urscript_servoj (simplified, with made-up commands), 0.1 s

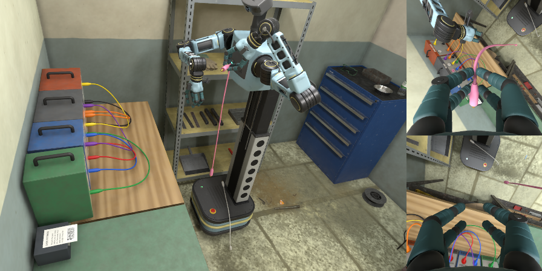R joints 73 9 -80 101 74 -101 -18, 368 49 1151, 0 -1 -100, -30 96 0, 29, tips 19 -23 131, 19 23 131, -19 23 131, -19 -23 131. L joints 76 90 -19 127 129 -98 6, 312 260 1461, 38 -41 -83, -57 60 -56, 1, tips 19 10 129, 19 -7 130, -19 -12 131, -19 14 132. Torso joints 914. Base. Camera 865 1264 1916, -35 -72 -60, -93 34 13
right: servoj([1.2685, 0.1583, -1.3888, 1.7689, 1.2994, -1.7581, -0.3133])
right: rq_move(188)
right: set_thumb([0.019, -0.023, 0.131])
right: set_index([0.019, 0.023, 0.131])
right: set_middle([-0.019, 0.023, 0.131])
right: set_ring([-0.019, -0.023, 0.131])
left: servoj([1.3272, 1.5718, -0.3232, 2.2220, 2.2583, -1.7136, 0.1103])
left: rq_move(253)
left: set_thumb([0.019, 0.010, 0.129])
left: set_index([0.019, -0.007, 0.130])
left: set_middle([-0.019, -0.012, 0.131])
left: set_ring([-0.019, 0.014, 0.132])
set_torso([0.914])
set_base([0.000, 0.000, 0.0000])

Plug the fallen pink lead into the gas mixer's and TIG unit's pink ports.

right: servoj([1.2686, 0.1571, -1.3891, 1.7708, 1.2991, -1.7590, -0.3103])
right: rq_move(189)
left: servoj([1.3276, 1.5795, -0.3229, 2.2225, 2.2642, -1.7109, 0.1066])
left: rq_move(255)
left: set_thumb([0.019, -0.015, 0.114])
left: set_index([0.019, 0.028, 0.101])
left: set_middle([-0.019, 0.027, 0.101])
left: set_ring([-0.019, -0.029, 0.100])
set_base([0.005, 0.000, -0.0001])
